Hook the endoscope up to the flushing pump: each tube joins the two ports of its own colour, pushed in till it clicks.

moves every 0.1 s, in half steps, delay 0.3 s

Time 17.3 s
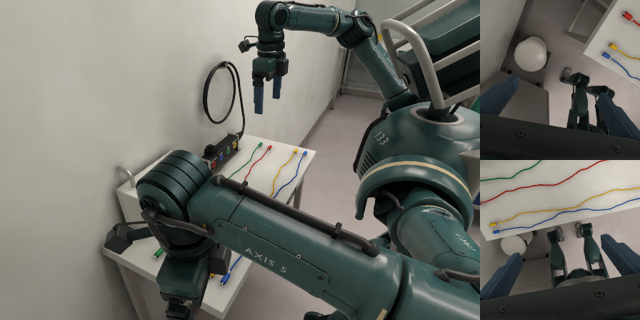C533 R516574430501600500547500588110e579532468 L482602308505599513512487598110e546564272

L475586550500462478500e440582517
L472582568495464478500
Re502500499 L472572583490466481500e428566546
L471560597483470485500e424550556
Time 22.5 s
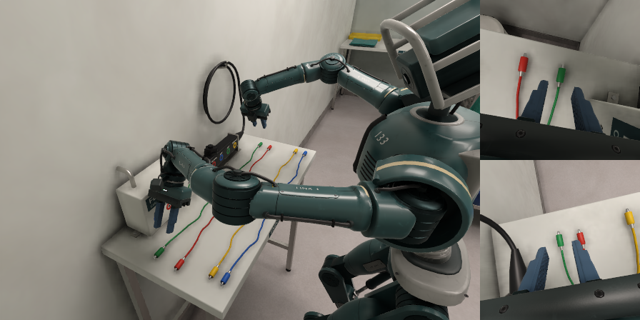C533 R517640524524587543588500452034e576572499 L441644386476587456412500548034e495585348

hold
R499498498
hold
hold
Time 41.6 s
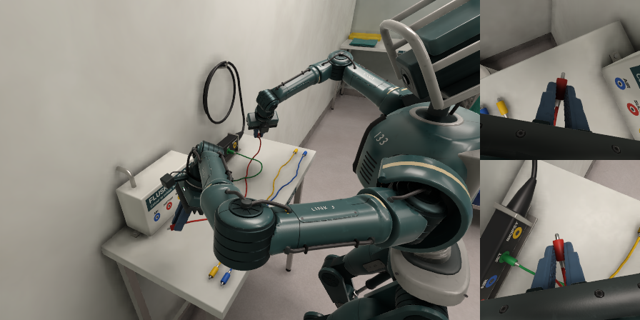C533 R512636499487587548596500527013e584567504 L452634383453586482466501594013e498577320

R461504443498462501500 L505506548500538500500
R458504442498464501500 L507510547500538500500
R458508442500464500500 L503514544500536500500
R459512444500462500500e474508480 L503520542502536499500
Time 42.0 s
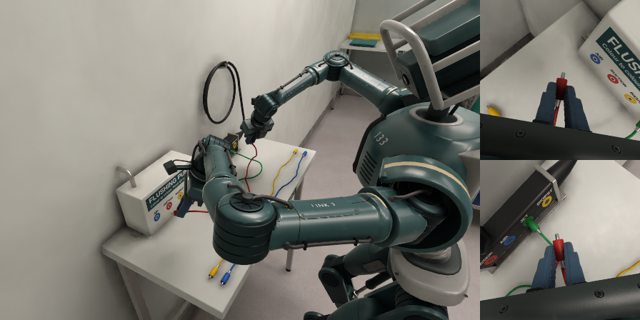C533 R504636486474587542585500553013e579567500 L454632393449586495493501600013e497576322

R458520448500462500500e476506480 L499526539502538499500
R460526452500464500500e474516480 L499530533501538502500
R462540462500466500500 L496536526501536502500
R465552474498470501500 L493538520500534500500
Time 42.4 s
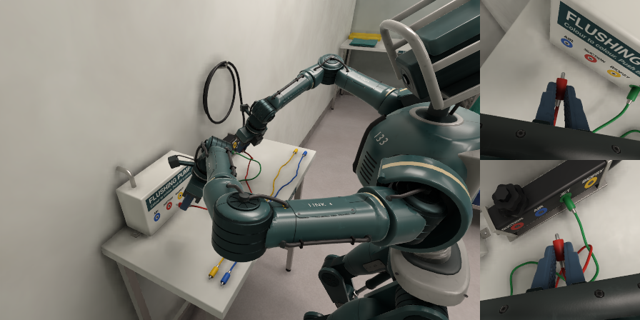C533 R494638473463587533566500575013e573568496 L454636403450586510522502598013e497579324

R473554488499482503500 L492542512500522500500
R485546500 L492542508
R493526503 L495526504e498506510
hold
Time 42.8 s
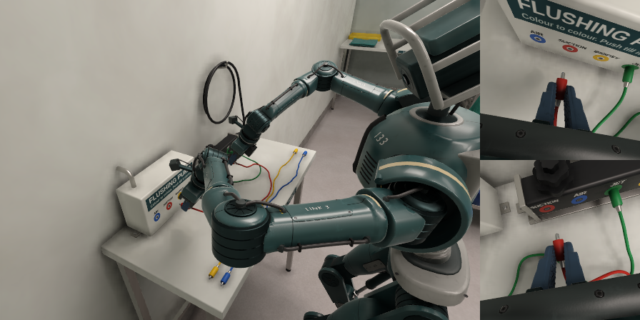C533 R486648466457587523547500588013e569576493 L453644408454586522547502588013e496583324

hold
hold
hold
hold
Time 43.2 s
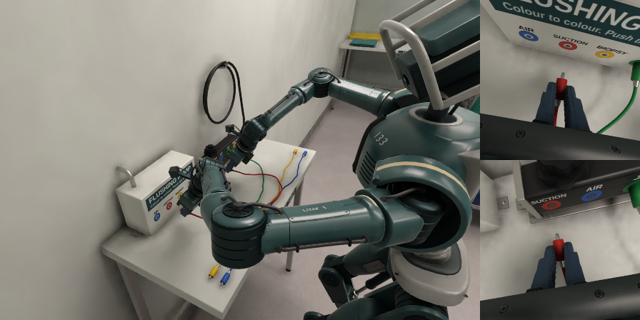C533 R485653466456587523546500589013e568578493 L452649409454586523548502588013e496584325

hold
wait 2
R490500507 L488502503
R479500513 L478504509
R473500514499502498500 L473504514
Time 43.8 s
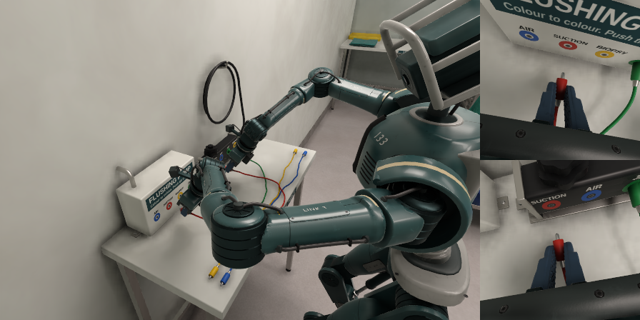C533 R485653466456587523546500589013e568578493 L452649409454586522548502588013e496584325

R473500514e487504486 L473502514500502500500
R478500514e491500489 L477500512
R481500510 L481498510
R486500508 L486500508
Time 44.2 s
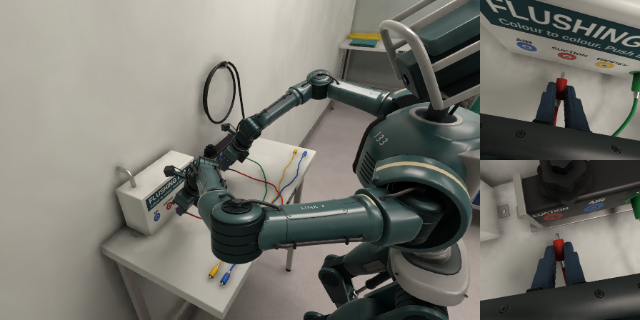C533 R480653469457587523547500588013e566579491 L447649412455586523548503588013e495585329

R489500505501500502500 L490500507
R492500506 L489500505
R492500506 L489500505
R489500509503500501500 L487498505501498502500
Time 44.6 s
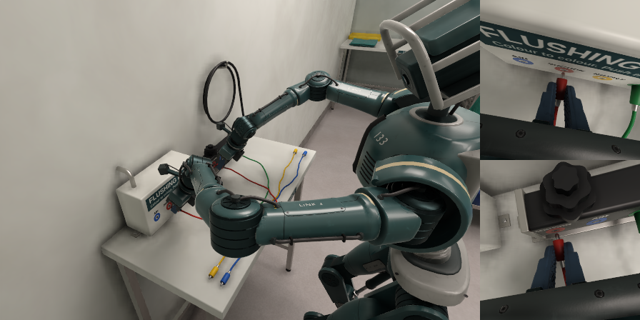C533 R476653471456587523547500588013e565580489 L444649414455586523549502587013e495585332

R484500513 L482498508502498504500
R481498517502500504500 L478498509
R478498520 L472498512504500505500
R474498522502500506500 L469498513
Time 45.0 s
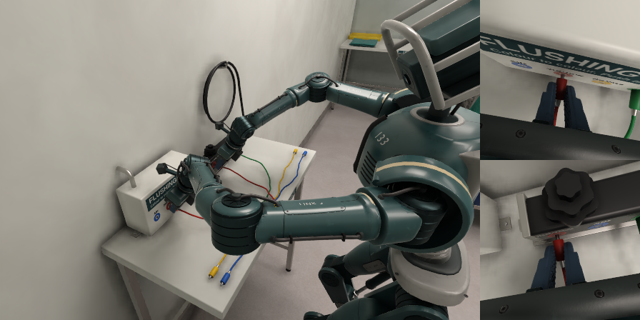C533 R475653471456587523546500589013e564581488 L442649414455586522548503588013e495586334

R472498525 L469498513
R472498525 L472498512503500507500
R472498525506502508500
hold
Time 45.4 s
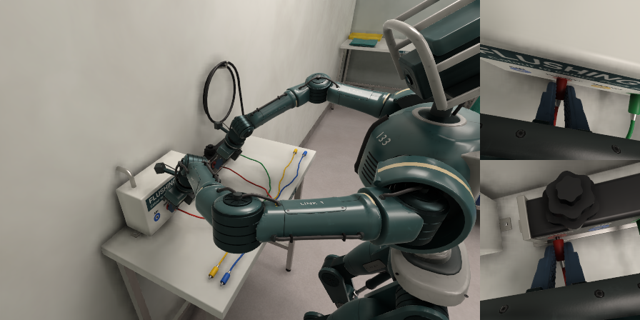C533 R475653471457588522546500589013e564582488 L441649415455587523548502587013e494587335

hold
R470498526
R468498527
R470498528
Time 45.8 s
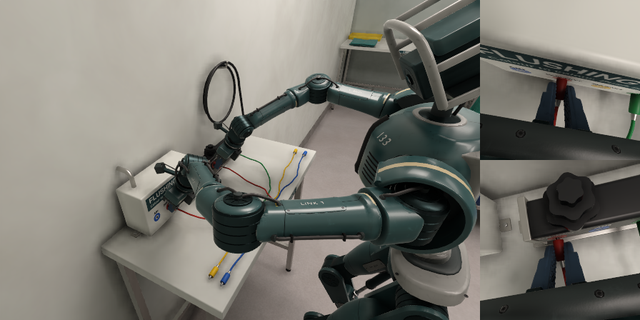C533 R475653471457587523546500589013e563582488 L441649415455586523549502587013e494587335

L471498512
R472498527
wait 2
R484498518503502507500 L481498506504498505500
R493500509502502506500 L492498501502498504500
R502500504502502504500 L499498498501500502500
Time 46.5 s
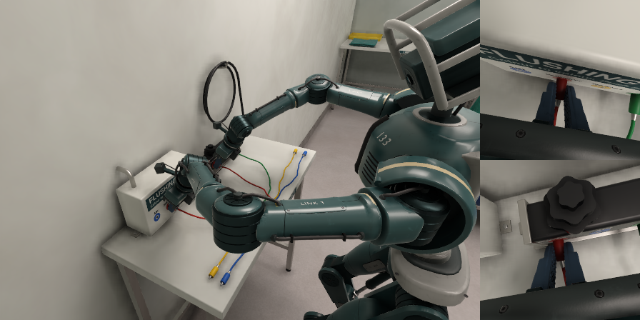C533 R474653472457587522546500589013e563583488 L441649415455586523549502587013e494587335

R506500500500502500500 L505498496500500500500e500492496
R506500500
R506500500 L506498498
hold
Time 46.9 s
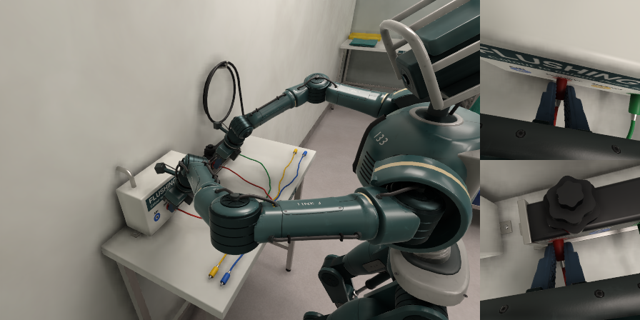C533 R474653472456587523546500589013e564582489 L441649415455586523549502587013e494586333

hold
R502498499500500500500 L502498499500500500500 B500500500
hold
hold
hold
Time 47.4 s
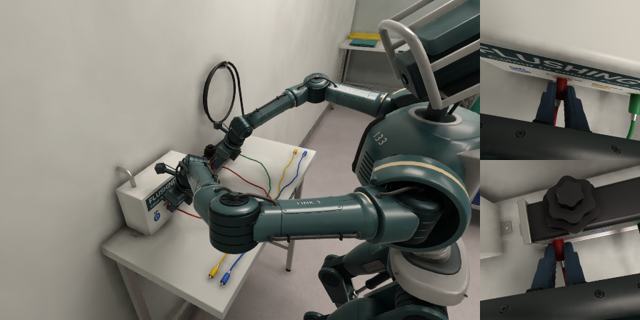C533 R474653472456587523546501589013e564582489 L441649415455586523549502587013e494586333

R500500500 L500500500
hold
hold
hold
R500500500500500500517 L500500500500500500517
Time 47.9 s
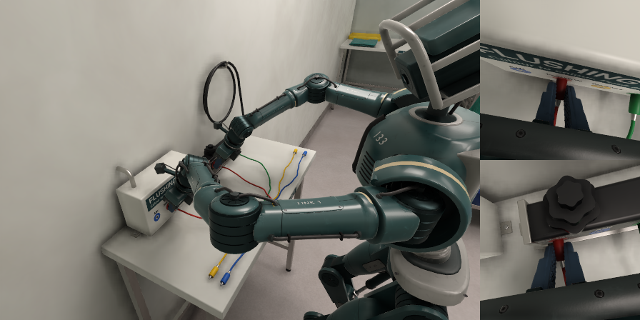C533 R474653472456587523546501589013e564582489 L441649415455586523549502587013e494586334

hold
hold
hold
R504494498500500500504 L504494498500500500504
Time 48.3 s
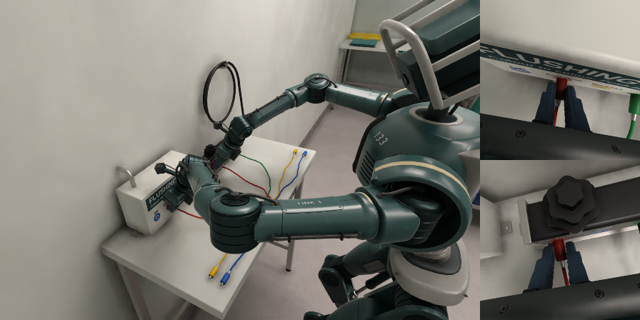C533 R474653472456587523546501589027e564582489 L441649415455586523548502587023e494586334

R519478494 L517478489
R535462491502504499500 L527462482500494500500
R552456500500514500500 L527462478499482498500
R560462514499524498500 L524472475499470498500
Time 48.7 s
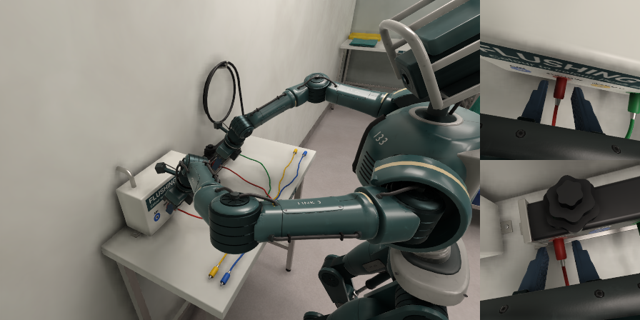C533 R476651471456587523546500589034e565580490 L443647414455586523549502587034e495585332

R562476524499532498500 L522480471497464499500
R562486528500536500500e526476520 L524482468500464500500
R562492533500536500500e525478518 L525486468500464500500
R560494533499536498500e525484518 L525488466499464498500
